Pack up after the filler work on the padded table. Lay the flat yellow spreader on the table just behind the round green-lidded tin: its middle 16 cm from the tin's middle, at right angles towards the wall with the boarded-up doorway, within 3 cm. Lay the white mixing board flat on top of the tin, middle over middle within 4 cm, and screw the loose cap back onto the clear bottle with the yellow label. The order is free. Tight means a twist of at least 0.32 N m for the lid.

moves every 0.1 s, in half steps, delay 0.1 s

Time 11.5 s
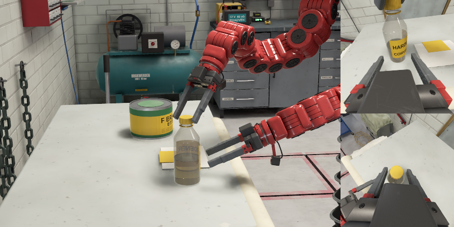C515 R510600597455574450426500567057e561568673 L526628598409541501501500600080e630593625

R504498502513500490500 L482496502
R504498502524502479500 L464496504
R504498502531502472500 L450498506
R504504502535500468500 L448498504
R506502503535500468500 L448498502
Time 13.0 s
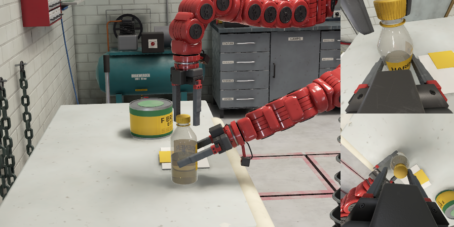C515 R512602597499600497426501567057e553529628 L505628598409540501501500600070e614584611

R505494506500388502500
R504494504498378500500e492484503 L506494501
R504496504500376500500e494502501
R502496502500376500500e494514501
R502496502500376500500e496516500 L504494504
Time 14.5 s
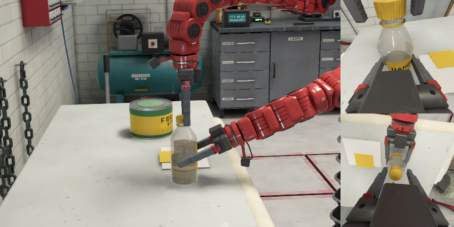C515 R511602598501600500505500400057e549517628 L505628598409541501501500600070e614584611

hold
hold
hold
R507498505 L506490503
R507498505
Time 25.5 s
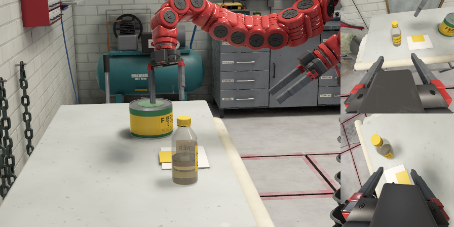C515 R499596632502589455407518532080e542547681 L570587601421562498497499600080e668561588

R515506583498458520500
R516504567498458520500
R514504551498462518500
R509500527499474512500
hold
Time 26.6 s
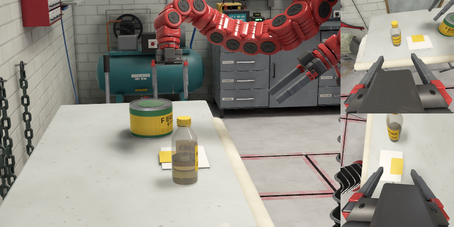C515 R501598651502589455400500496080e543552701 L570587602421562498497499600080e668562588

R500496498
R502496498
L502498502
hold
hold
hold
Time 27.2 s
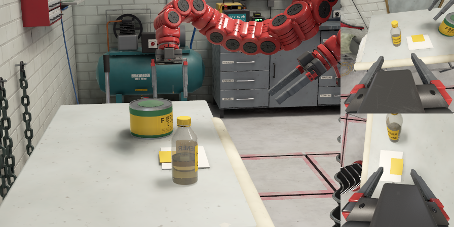C515 R501598651502589455400500496080e542552701 L569587602421562498497499600080e668562588

R502500502 L502502500
R502510502e498512496 L502510500e500512500
R502524502e498526496 L504524500e500528500
R504538500e500540496 L504538502e502540500
R504550500e500550496 L502550502e502550502
R504556500e500554496 L502556502e502554502
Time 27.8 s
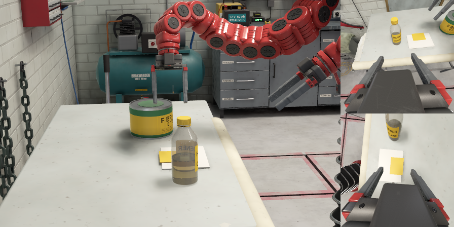C515 R501603651502589455400500496080e542556701 L570593601421562498497499600080e668566588

R502552502e500554496 L502552500e500552502
R502548502e498550496 L502546500e500550500
R502544502e498548496 L502544502e500548500
R504546500e498550496 L502546502e500550500
R504546500e500550496 L504548502e500550500
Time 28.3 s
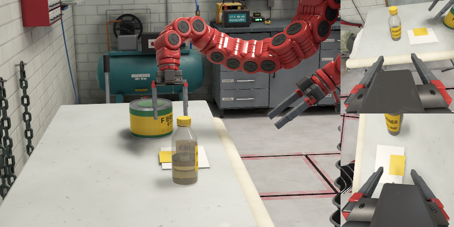C515 R501615651502589455400500496080e543568701 L569605602421562498497499600080e668577588

R504546500e500550496 L504546500e500550500
R502546502e498548496 L502546500e500548500
R502544502e498546496 L502544500e500548500
R502542502e498546496 L502542502e500546500
R504544500e498548496 L502544502e500548500
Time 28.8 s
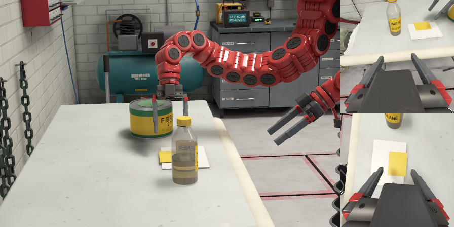C515 R501627651502589455400500496080e543579701 L569616601421562498497499600080e668589588

R504544500e498548496 L502544502e500548500
R502542500e498546496 L502544500e500548500
R502536502e498540496 L504536500e498544498
R502524502e498532496 L504524500e496534496
hold
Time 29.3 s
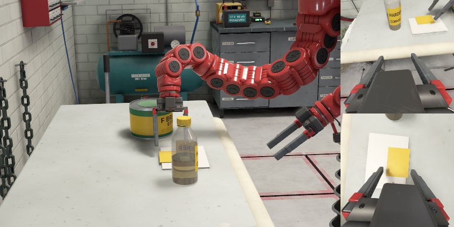C515 R501637651502589455400500496080e543589701 L570626601421562498497499600080e668599588

R502500500 L502502500
hold
L502500502498500500500
hold
hold
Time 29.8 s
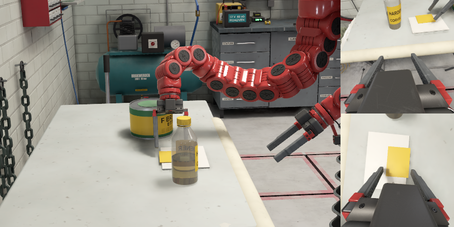C515 R501637651502589455400500496080e542591701 L569627602421562498497500600080e668601588

R500510500
R498520500
R498526500
R500522500
R502512500
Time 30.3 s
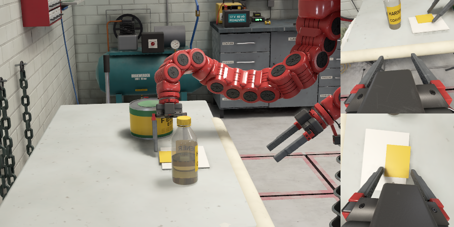C515 R500641651502589455400500496080e542593700 L569627602421562498497500600080e668601588

hold
L502500500
hold
hold
R504504500500500502493
hold
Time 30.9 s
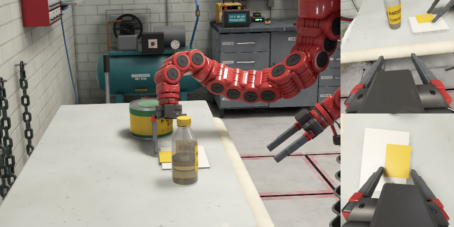C515 R500642651502589454400501496080e542594700 L570627602421562498497500600080e668601588

hold
hold
R502504500500498502497
hold
hold
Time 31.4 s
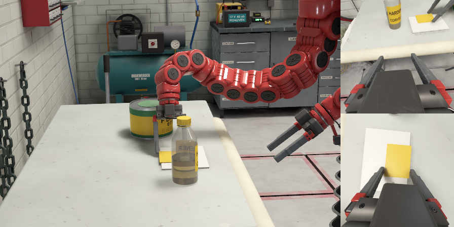C515 R501642651502589454400501496075e542594700 L570627602421562498497500600080e668601588

R500498500
R498494502500504502500
R489492505498516502500
R479492510496530500500
R472494515492538501500
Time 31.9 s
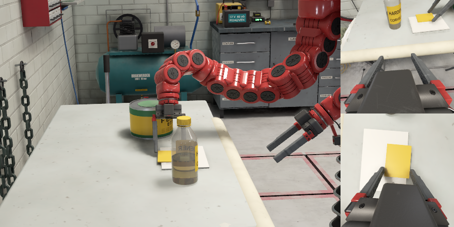C515 R499641651500589454400500501075e543594701 L569627601421562498497500600080e668601588

R470496516492542501500e515518528
R472498515492542503500e515520528
R469496514492542503500e517518524
R472496515492542503500e517516522
R474496515492542503500e514520521
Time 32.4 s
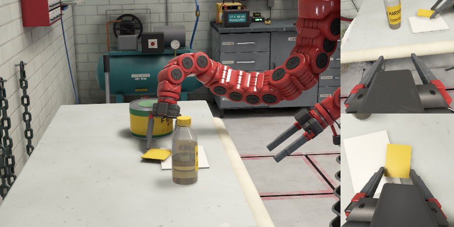C515 R492641655483586452406500533075e546597707 L569627602421562498497500600080e668601588

R474496515494542505500e516520516
R474498517494542505500e514518513
R474496515494542505500e515516506 Le500500502
R474496515494544505500
R476496515494542505500
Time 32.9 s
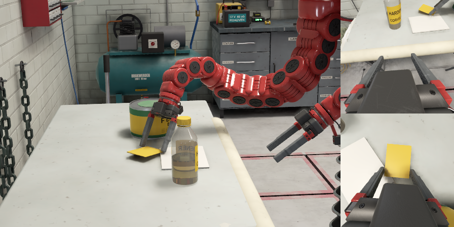C515 R485641658465583456422500562075e549600710 L569627601421562498497500600080e668602588

R476498517495542507500e514512496 Le498500500
R474496517495542507500e511516491 Le500500500
R476498517497542506500e507516487
R476500517496542504500e508512483
R476504517497542506500e507514477 Le502500500
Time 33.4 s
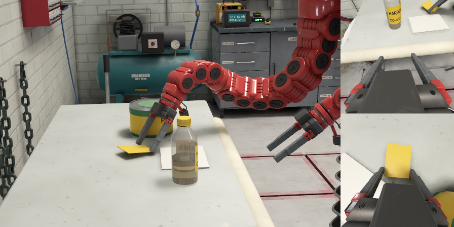C515 R479641662449580468447500585075e552603710 L569627602421562498497500600080e668602588

R476508519497542506500e505520471
R476508519497542508500
R476504521499542508500
R476500521499544508500
R474496523499544508500
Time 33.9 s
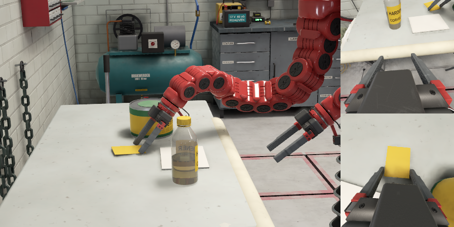C515 R473643666438577485477500597075e554606704 L569627602421562498497500600080e668602588

R474496523499542508500
R472496523501542508500
R473496525501542508500
R473496527501544508500
R475496531501544510500
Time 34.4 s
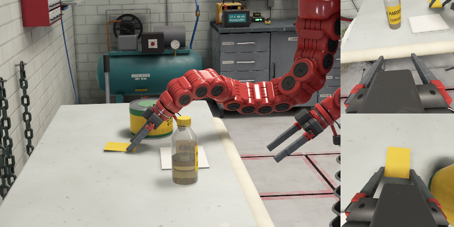C515 R466642671432573507511500599075e553607694 L569627602421562498497500600080e668602588

R476496533503544510500
R476496535505542509500
R474496539505542511500
R475496543505544511500
R475496547507544511500
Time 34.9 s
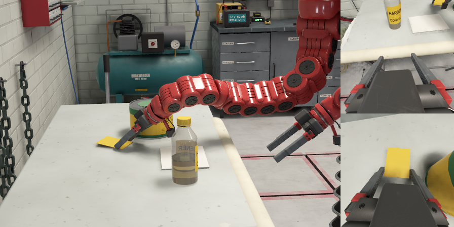C515 R460642679433567532543501590075e551605678 L569627601421562498497500600080e668602588

R479500549509544509500
R481502548509542509500
R477502549509540507500
R474500555504534504500
R468498558498524498500 L498498504
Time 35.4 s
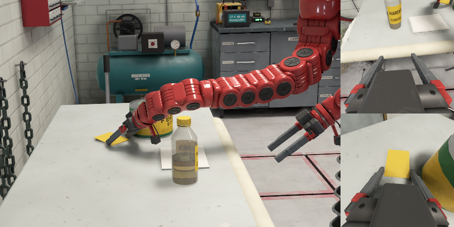C515 R454642690444560557571500570075e543596659 L570627601421561498497500600080e668602588

R474498557493514495500
R480498553493506493500 L500498502
R490498533
R496498519498500498500
hold
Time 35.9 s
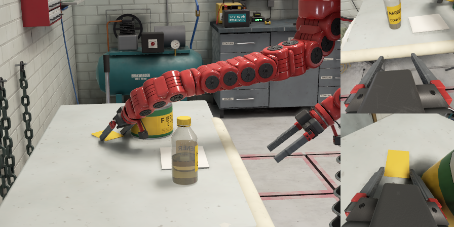C515 R449642700451564559577499564075e531586664 L570627601421562498497500600080e668602588

L502498500
hold
R504498502500500500506 L502496502
hold
L502498502
hold
